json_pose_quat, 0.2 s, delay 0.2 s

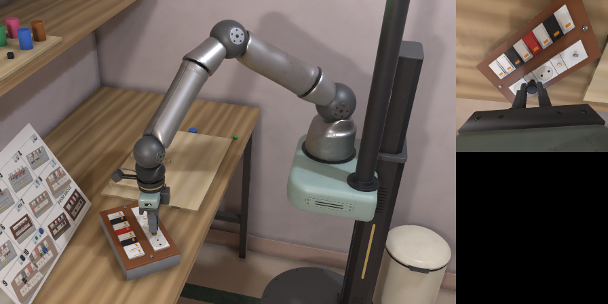R 454 412 83, 0 0 -100, 19 -98 0, 20. Base. Camera 23 1431 996, 19 -83 -53, -97 -24 2
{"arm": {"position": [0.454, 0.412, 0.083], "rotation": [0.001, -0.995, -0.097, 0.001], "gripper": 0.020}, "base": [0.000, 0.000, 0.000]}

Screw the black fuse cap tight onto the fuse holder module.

{"arm": {"position": [0.455, 0.411, 0.073], "rotation": [-0.001, -0.996, -0.092, -0.002], "gripper": 0.000}}
